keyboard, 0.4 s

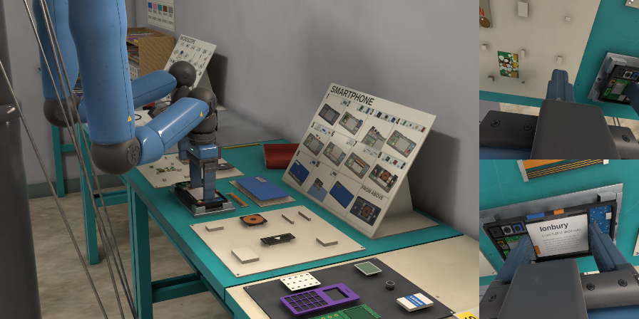R -94 552 1472, -1 100 0, 41 0 -91, 81. L -153 518 1647, 0 100 0, 41 0 -91, 0. Base. Camera 585, 0 31 95, 100 0 0

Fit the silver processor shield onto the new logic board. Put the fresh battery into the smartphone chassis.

R> r3 s1 z3
